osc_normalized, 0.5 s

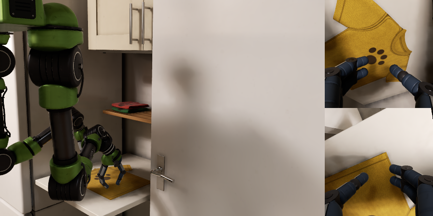R 459 12 925, 1 0 -100, -95 31 -1, 37, tips 0 -27 145, 12 26 146, -12 26 146. L 493 248 997, 29 -5 -95, 52 84 11, 37, tips 0 28 145, 12 -26 147, -12 -26 147. Camera -379 -1027 1492, 73 66 -17, 67 -74 2

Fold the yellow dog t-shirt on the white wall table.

[-0.015, 0.003, -0.019, -0.009, 0.018, 0.219, 0.40, 0.000, 0.000, 0.000, 0.000, 0.000, 0.000, 0.000, 0.000, 0.000, -0.291, -0.028, -0.226, 0.077, 0.206, -0.317, 0.40, 0.000, 0.000, 0.000, 0.000, 0.000, 0.000, 0.000, 0.000, 0.000]
